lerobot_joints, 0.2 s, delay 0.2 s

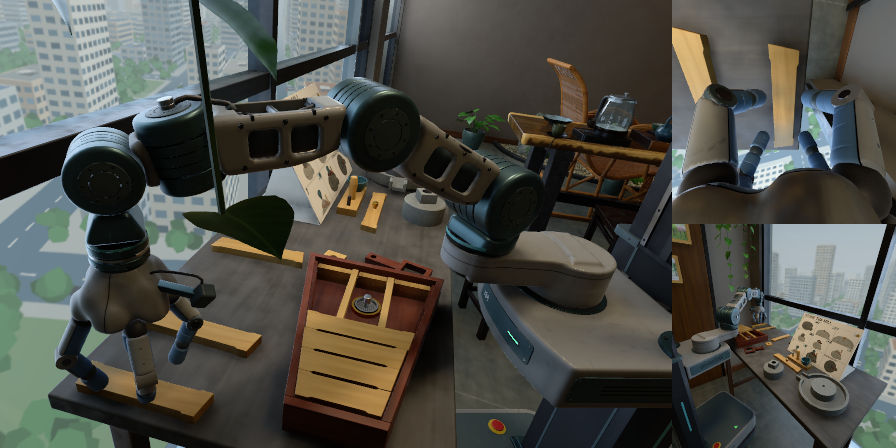R joints 3 -23 57 49 0 75 -8, 718 172 58, 0 0 -100, 88 47 0, 69, tips 0 -44 158, 44 0 157, 0 44 158, -44 0 158. Torso joints 514. Base. Camera 540 571 482, -11 -88 -46, -99 8 10
{"j1.pos": 2.6, "j2.pos": -22.7, "j3.pos": 56.6, "j4.pos": 48.6, "j5.pos": 0.3, "j6.pos": 74.8, "j7.pos": -8.0, "grip.pos": 43, "thumb_x.pos": 0.0, "thumb_y.pos": -44.2, "thumb_z.pos": 157.8, "index_x.pos": 43.7, "index_y.pos": 0.0, "index_z.pos": 157.3, "middle_x.pos": 0.0, "middle_y.pos": 44.3, "middle_z.pos": 157.7, "ring_x.pos": -44.4, "ring_y.pos": 0.0, "ring_z.pos": 157.8, "t1.pos": 514.4, "forward.pos": 0.0, "left.pos": 0.0, "turn_left.pos": 0.0}

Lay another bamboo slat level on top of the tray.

{"j1.pos": 3.1, "j2.pos": -23.2, "j3.pos": 58.8, "j4.pos": 50.3, "j5.pos": 0.3, "j6.pos": 70.9, "j7.pos": -7.9, "grip.pos": 43, "thumb_x.pos": 0.0, "thumb_y.pos": -44.1, "thumb_z.pos": 157.8, "index_x.pos": 43.0, "index_y.pos": 0.0, "index_z.pos": 157.2, "middle_x.pos": 0.0, "middle_y.pos": 44.2, "middle_z.pos": 157.7, "ring_x.pos": -44.3, "ring_y.pos": 0.0, "ring_z.pos": 157.8, "t1.pos": 514.4, "forward.pos": 0.0, "left.pos": 0.0, "turn_left.pos": 0.0}
